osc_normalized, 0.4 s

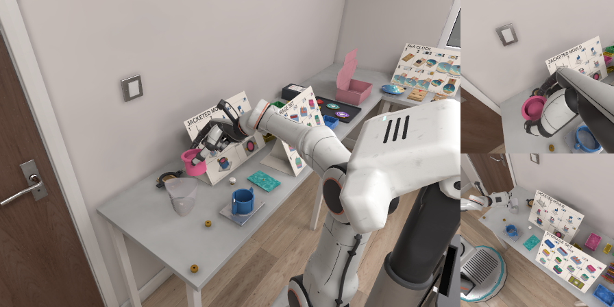R 594 -160 286, 44 55 -71, 72 -69 -10, 51, tips 21 17 177, 21 114 178, 9 64 90, -14 60 80, -31 59 72. Base. Camera -31 475 879, 50 -66 -56, -80 -61 1

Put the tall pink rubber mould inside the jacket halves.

[-0.219, -0.258, -0.163, 0.017, -0.070, 0.502, 0.48, 0.000, 0.000, 0.000, 0.000, 0.000, 0.000, 0.000, 0.000, 0.000, 0.000, 0.000, 0.000, 0.000, 0.000, 0.000, 0.000, 0.000, 0.000]
